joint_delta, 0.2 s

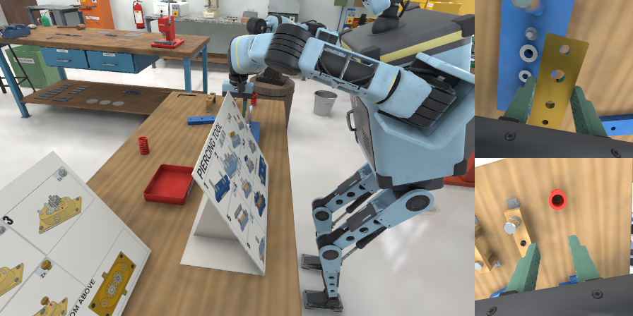R joints 119 64 -88 99 -87 96 -55, 496 -386 1011, 0 0 -100, -100 -1 0, 37. L joints 130 -3 -117 70 -64 71 -24, 524 -49 951, -1 0 -100, 100 2 -1, 44. Torso joints 432. Base. Camera 420 890 1380, 8 -82 -56, -99 -13 5

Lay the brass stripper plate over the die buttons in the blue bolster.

R500501500501500500500500 L484498489506484480510490 B500500500
